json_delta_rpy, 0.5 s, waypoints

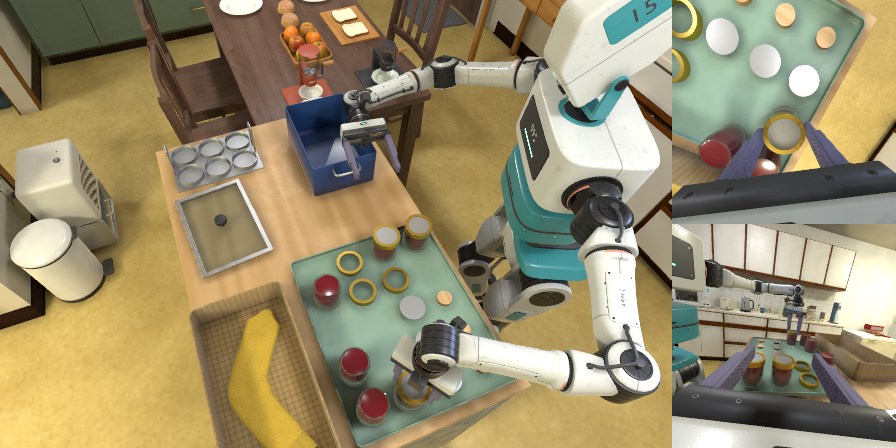R 503 -12 183, -30 95 -8, 95 30 0, 104. L 399 531 96, 1 0 -100, -87 50 -1, 73. Base. Camera 553 795 1068, 4 -57 -82, -100 -8 0

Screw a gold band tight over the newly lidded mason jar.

{"right": {"position": {"x": 0.2, "y": 0.5, "z": 0.1}, "rotation": {"roll": -0.1, "pitch": 0.0, "yaw": 0.0}}, "left": {"position": {"x": -0.5, "y": -5.1, "z": 25.0}, "rotation": {"roll": 0.0, "pitch": 0.1, "yaw": 9.9}, "grip": 0.51}}
